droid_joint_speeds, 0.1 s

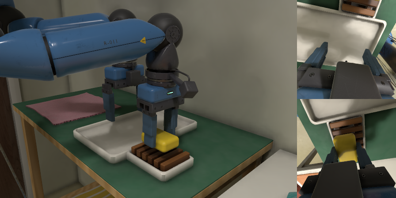R joints 5 0 98 1 -99 -106, 437 -238 74, -1 3 -100, 98 21 0, 49. L joints -40 16 81 1 -95 -37, 426 -85 86, 0 -3 -100, -98 -21 0, 94. Torso joints 805. Base. Camera 163 -678 322, 46 83 -30, 87 -49 0

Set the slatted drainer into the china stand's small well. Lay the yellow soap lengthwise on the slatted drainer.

[-0.04, 0.03, -0.22, 0.00, 0.19, 0.03, 0.62, 0.13, -0.14, 0.23, -0.05, -0.15, -0.13, 0.00, 0.000, 0.000, 0.000, 0.00]
